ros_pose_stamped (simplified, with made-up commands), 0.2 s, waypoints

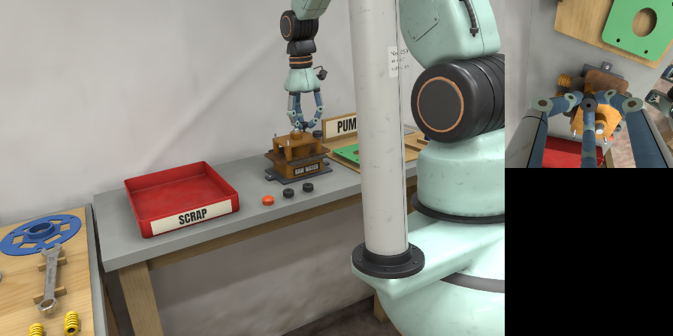R 453 -1 115, -1 0 -100, -98 19 1, 19, tips 0 -18 146, 15 9 146, -15 9 146. Base. Camera -411 515 408, 86 -35 -38, -41 -91 -9
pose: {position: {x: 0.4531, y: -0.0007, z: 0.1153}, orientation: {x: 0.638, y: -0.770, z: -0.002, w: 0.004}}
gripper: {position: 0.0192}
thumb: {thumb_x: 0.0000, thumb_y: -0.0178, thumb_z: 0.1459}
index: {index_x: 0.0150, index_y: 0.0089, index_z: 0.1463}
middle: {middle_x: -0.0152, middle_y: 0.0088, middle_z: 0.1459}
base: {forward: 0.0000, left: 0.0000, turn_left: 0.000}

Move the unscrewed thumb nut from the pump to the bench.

pose: {position: {x: 0.4522, y: -0.0004, z: 0.1353}, orientation: {x: 0.631, y: -0.776, z: -0.003, w: 0.004}}
gripper: {position: 0.0047}
thumb: {thumb_x: 0.0000, thumb_y: -0.0001, thumb_z: 0.1367}
index: {index_x: -0.0090, index_y: -0.0055, index_z: 0.1304}
middle: {middle_x: 0.0075, middle_y: -0.0045, middle_z: 0.1310}
base: {forward: 0.0000, left: -0.0001, turn_left: 0.000}
